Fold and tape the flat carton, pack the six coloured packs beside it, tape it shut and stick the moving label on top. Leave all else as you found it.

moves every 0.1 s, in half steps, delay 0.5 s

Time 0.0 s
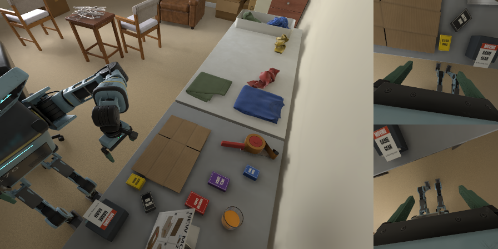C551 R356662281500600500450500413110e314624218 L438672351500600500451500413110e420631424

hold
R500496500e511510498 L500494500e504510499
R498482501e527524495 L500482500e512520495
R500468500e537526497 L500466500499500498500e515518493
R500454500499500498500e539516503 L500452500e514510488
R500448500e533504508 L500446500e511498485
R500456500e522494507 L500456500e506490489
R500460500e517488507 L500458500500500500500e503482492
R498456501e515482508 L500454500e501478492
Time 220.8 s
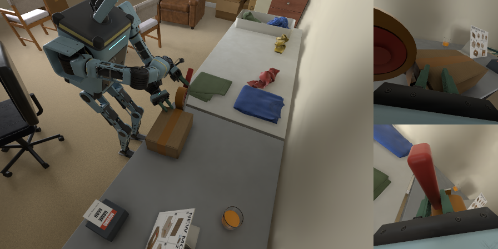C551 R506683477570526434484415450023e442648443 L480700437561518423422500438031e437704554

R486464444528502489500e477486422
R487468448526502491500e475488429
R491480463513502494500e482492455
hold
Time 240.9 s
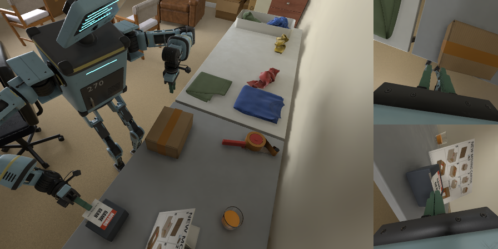C551 R408706301588525459522403489000e302643336 L484674451500600500473500404021e501630525

R498444504504500507500
R497454508502500506500
R495462507502500506500
R495462507504500507500
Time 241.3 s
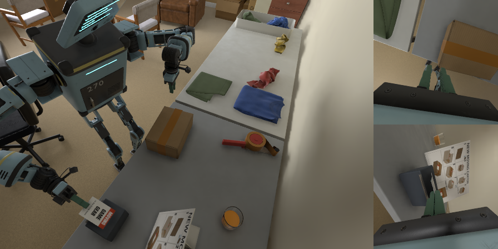C551 R408698301588526459523403489000e298640338 L484673451500600500473500404021e502630525

R497460508504500507500
R512450526502500509500
R532440546499500508500
R548454564500496513500 L502500499
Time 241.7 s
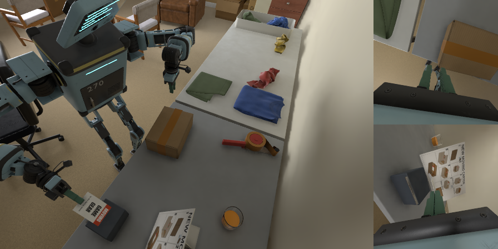C551 R407686302586531459528405487000e292636342 L484673451500600500473500404021e501630525

R557470575502490517500
R562488581503484521500
R565500584504480523500 L499500498
R567506587505476524500
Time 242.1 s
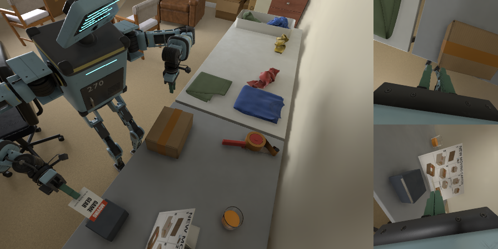C551 R407676305584537460533407485000e289633344 L484673451500600500473500404021e502630525

R566506586504476523500
R563504585504470520500e586502468
R562504587506462516500
R558502585508452512500 L502500499
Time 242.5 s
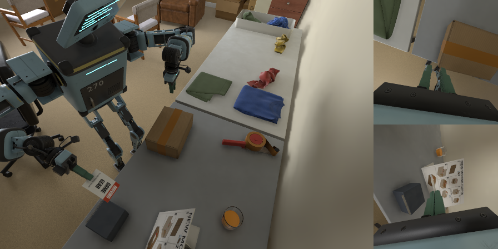C551 R419669320581547466546412487000e297635338 L484673451500600500473500404021e502630524

R554502583508444509500
R552500582508440506500
R551500583508440503500
R549500584510438502500
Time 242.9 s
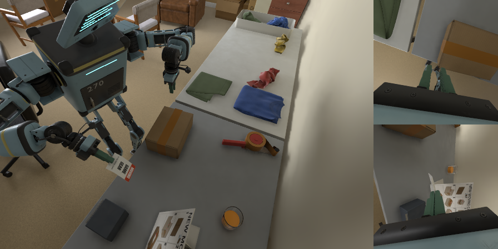C551 R433671339577562483562422496000e315638330 L484673451500600500473500404021e502630524

R548500583510438502500
R549498584510438499500e600520509 L499500498
R552498587510440494500e604526516
R555496588511444488500e604536526
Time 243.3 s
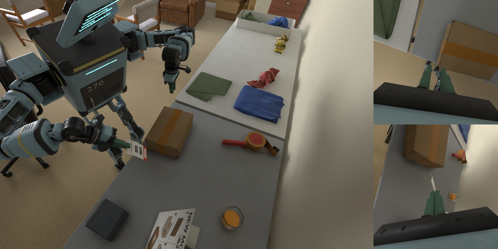C551 R444671358571568517566427518000e331638327 L484673450500600500473500404021e502630524

R557496591514446485500e606542537 L500500500500502500500
R557494591514446483500e608538549
R553496586514448483500e608534557
R534496558509466487500
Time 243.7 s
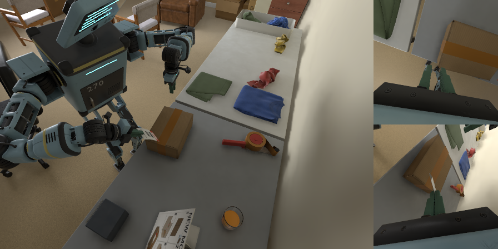C551 R455671376554566552553425540000e350642328 L484673450500600500473500404021e502630524

hold
R500498500 L499498498
hold
R501504502
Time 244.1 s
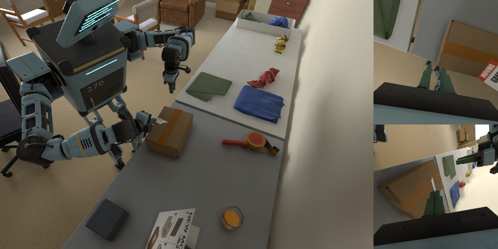C551 R467670396533555577526417549000e374650335 L484673450500600500472500404021e502630524

R499522514
R492542528500502500500
R489554536
R492554533500502500500e494524505
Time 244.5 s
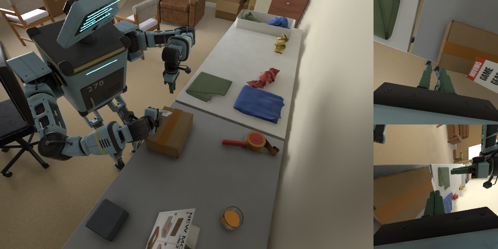C551 R471669403524550583513413548000e383652341 L484673450500600500473500404021e502630524

R495552525498502501500
R499548511
R499544498
R497540487
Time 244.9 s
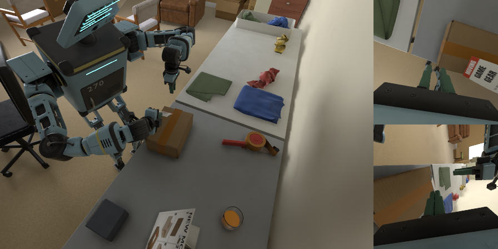C551 R470674406524550583513413548000e382655341 L484674450500600500473500404021e502630524

R494538484
R495536485
R496534490e494510502
R498530491500500500512
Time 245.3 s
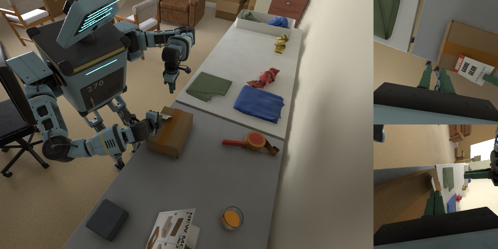C551 R469685412525550583514414548000e381661343 L484673450500600500473500404021e502630524

R498520494
hold
hold
R499502496 L499502498500500500493
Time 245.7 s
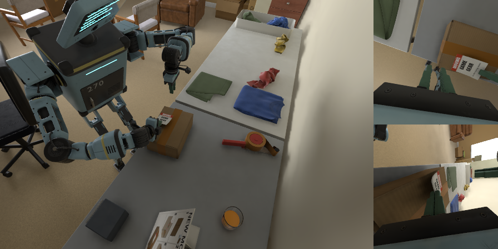C551 R468693409525550583514414548000e379665344 L484673450500600500473500404021e502630524

R494492481 L491508484
R490482464 L482516468500502500494
R486478454 L478524453
R485484452 L475530447500502500493
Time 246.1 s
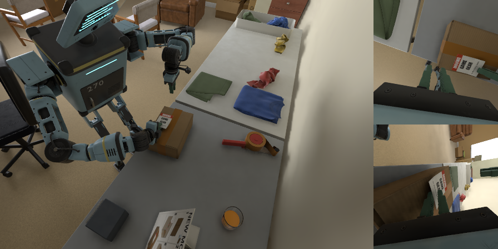C551 R468697408525550583514413548012e379667344 L484673450500600500473500404021e502630524

R484498453e480492486 L476536439
R486512456e482496489 L477542430
R489524469 L478546429
R495528485 L479542436498500501500
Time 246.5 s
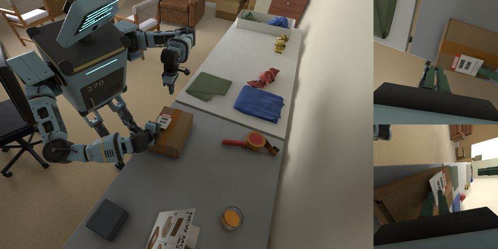C551 R467695404525550583514413548012e377666343 L483675447500600500472500404007e502630520

R499518496 L486528462
L495510485
hold
hold
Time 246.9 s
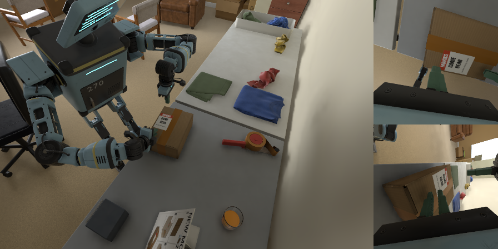C551 R464695394525550583514413548012e373664340 L477683434500600500471501404000e503634505

hold
hold
hold
hold
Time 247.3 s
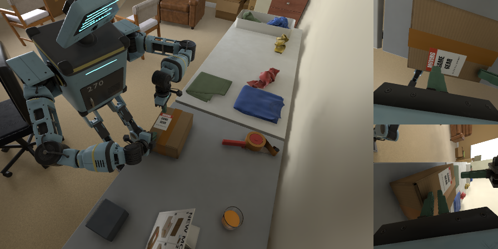C551 R463697392525549583514413547011e372666340 L475689425500600500471500404000e502638496

L503500497
hold
L502500499
hold
L498512489
L491536465e494510466
L488550455
